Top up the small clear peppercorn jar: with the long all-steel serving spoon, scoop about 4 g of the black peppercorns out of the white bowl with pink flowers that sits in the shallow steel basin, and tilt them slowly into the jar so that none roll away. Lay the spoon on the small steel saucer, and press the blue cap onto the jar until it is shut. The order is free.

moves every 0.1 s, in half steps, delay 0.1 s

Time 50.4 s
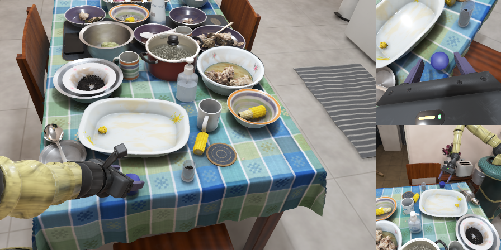C545 R476686381538572558584499445074e442581300

R508542511500500500497
R505536507
R503526506
R503514504
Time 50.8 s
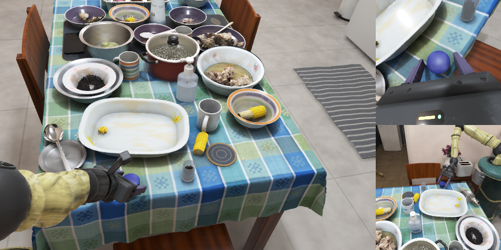C545 R477694383538572558584499445071e447590302

R500508502
R500504500
hold
hold
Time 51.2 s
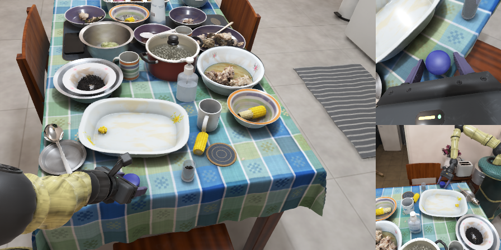C545 R477696384538572558584499446071e448592302

R500498500500500500460
R500498500500500500460
R500500500500500500460
R500500500500500500490
R500500500500500500490
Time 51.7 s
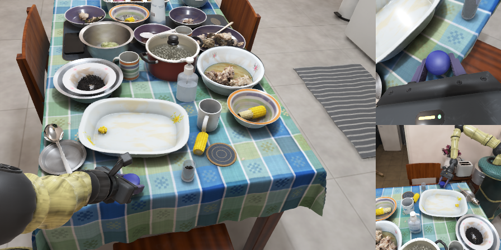C545 R477696384538572558584499446050e448592302

R500500500500500500490
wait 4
R500490500
R500478500
R502460502500502500500
R507446503500504500500
